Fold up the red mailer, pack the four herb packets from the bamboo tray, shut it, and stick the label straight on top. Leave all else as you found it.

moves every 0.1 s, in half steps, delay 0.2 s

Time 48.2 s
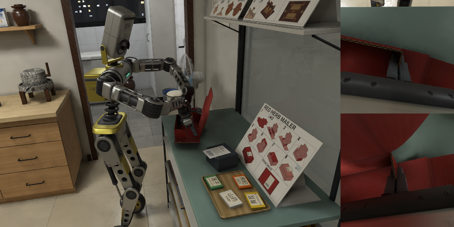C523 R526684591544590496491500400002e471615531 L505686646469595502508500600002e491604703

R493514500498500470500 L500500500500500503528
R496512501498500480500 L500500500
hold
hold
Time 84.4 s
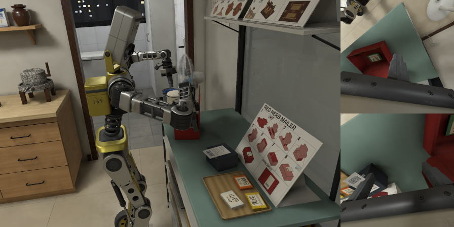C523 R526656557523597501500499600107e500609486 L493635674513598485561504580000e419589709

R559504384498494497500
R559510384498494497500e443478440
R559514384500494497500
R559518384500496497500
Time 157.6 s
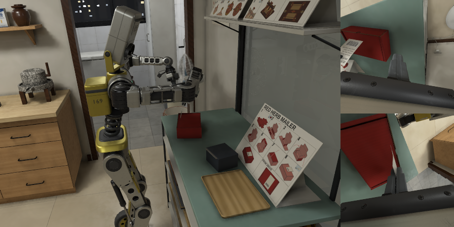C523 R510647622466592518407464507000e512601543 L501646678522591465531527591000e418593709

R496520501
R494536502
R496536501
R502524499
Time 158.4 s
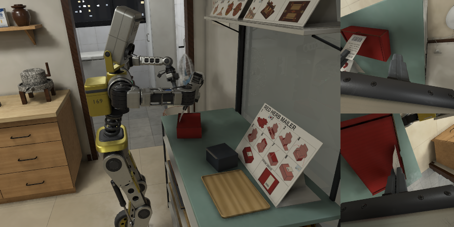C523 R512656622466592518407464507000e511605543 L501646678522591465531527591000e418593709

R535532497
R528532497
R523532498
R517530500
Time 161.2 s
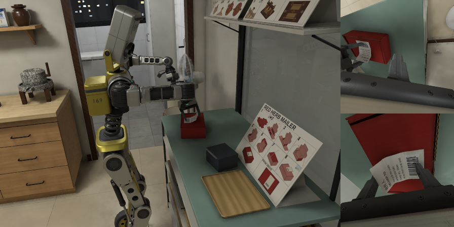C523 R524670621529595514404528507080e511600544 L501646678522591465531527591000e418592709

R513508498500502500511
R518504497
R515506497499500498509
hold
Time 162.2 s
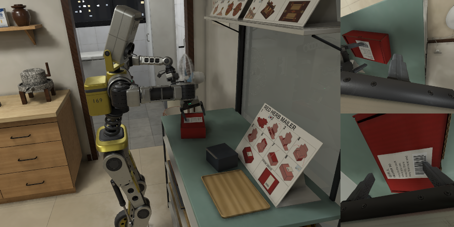C523 R528669621528595514404528507110e511600543 L501646678522591465531527591000e418592709

R484510516484500526460
R481520521482500533460
R481520521483500532460
R487520512491500521476
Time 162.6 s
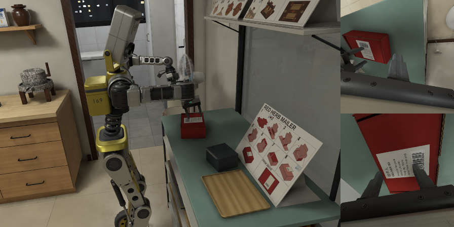C523 R526669623516599506401516505052e509602551 L501646678522591465531527591000e418592709

R493520505496500508513
hold
R500504500
hold
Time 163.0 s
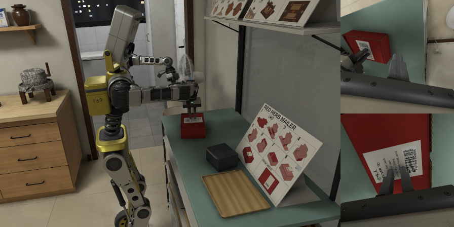C523 R524673626503600499400503504040e506605557 L501646678522591465531527591000e418592709

R502504499500500500526
hold
hold
hold
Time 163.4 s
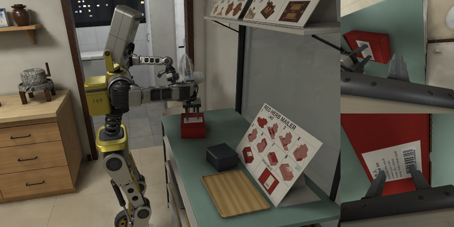C523 R524673626503600500400503504066e506605557 L501646678522591465531527591000e418592709

R500504500500502500526
hold
R499504498500500500500
hold
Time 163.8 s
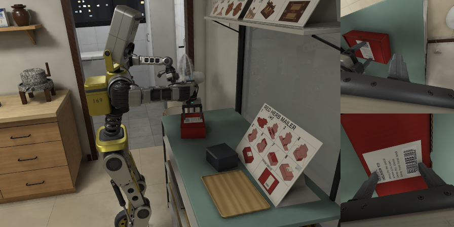C523 R524673626503600500400503505092e506605557 L501646678522591465531527591000e418592709

hold
R499496491
R499490478
R499492461e519486462
R499500454
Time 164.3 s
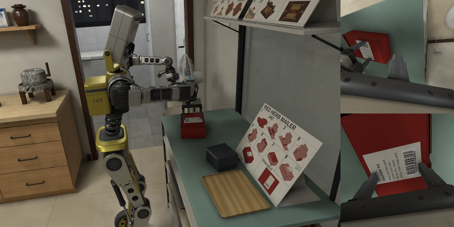C523 R524672623503600500400503505092e508605554 L501646678522591465531527591000e418592709

R498508467
R501510487500500500474
R500508497
hold
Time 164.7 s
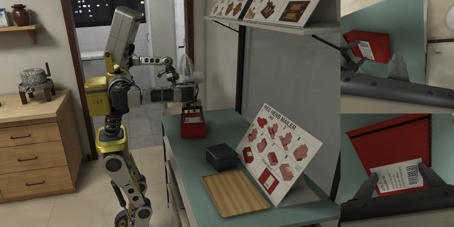C523 R523673617503600500400503505090e510604547 L501645678522591465531527591000e418593709

hold
R502504499500500500474
hold
hold
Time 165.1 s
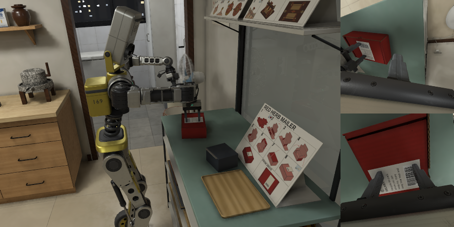C523 R523673617503600500400503505041e510604547 L501646678522591465531527591000e418593709

hold
R500504500500500500474
hold
hold
hold
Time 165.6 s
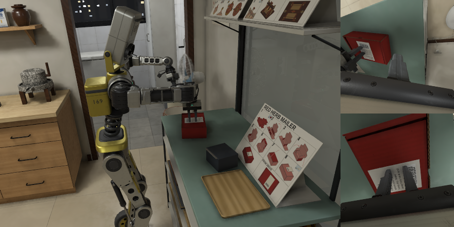C523 R523673617503600500400503505015e510604547 L501646678522591465531527591000e418593709

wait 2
R497470492500500500510 L500500500500500500540
R490434483500500500534 L500500500500500500540
R485420472 L500500500500500500540
R476428460500500500525e510454456 L500500500500500500540e500498500
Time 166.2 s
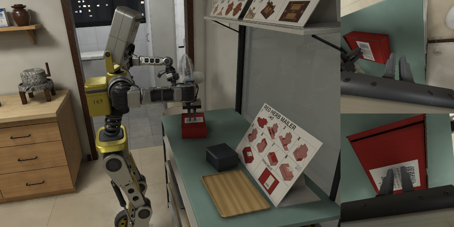C523 R523669615503600500400503505033e511603546 L501646678522591465531527591025e418593709

R475434451 L500500500500500500530e497496500
R473438448498500501508
R473450453
R476462460
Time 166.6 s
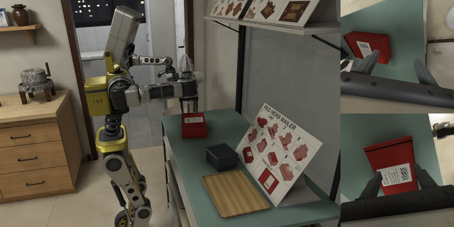C523 R518653606504600500400504505080e513593536 L501646678522591465531527591080e418593709

R488478477
hold
R500500500
hold
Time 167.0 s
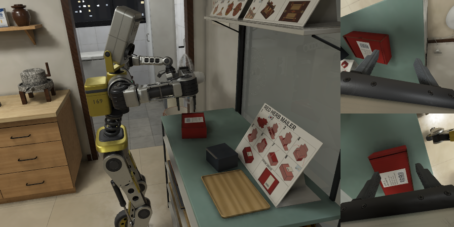C523 R514646599504600500400504505080e513588527 L501646678522591465531527591080e418593709

hold
hold
hold
hold
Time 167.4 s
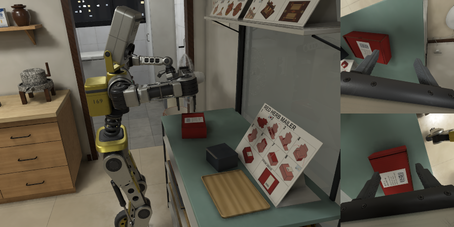C523 R514646599503600500400503505080e513588528 L501646678522591465531527591080e418593709

hold
hold
hold
hold
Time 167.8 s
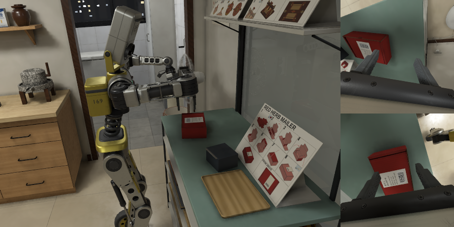C523 R514646599503600500400503505080e513589528 L501646678522591465531527591080e418593709

done
